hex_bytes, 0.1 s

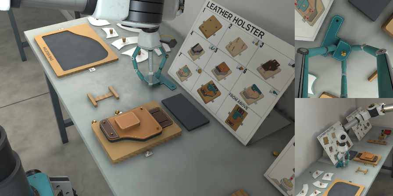R 10 685 917, 0 100 0, -84 0 -55, 46, tips 0 -30 199, 25 15 199, -24 15 199. Base. Camera 704, 0 64 76, 100 0 0

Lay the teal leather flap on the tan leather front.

7F97F87E9800800800D3F800800800800800800800800800800800800
